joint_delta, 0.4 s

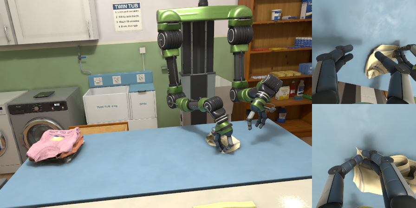R joints -23 2 103 7 -68 169, 497 -30 868, -2 -2 -100, -83 -56 3, 0, tips 0 -12 145, 12 3 146, -12 3 146. L joints 3 0 121 43 -100 128, 461 152 961, -1 -10 -100, 41 -91 8, 51, tips 0 34 145, 12 -33 146, -12 -33 146. Torso joints 667. Base. Camera 1482 -430 1458, -95 7 -31, 9 99 -6

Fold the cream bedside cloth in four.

R499507527497467505501t500525487i500480489m500479489 L500500501500500500501t500500500i500500500m500500500 B500500500
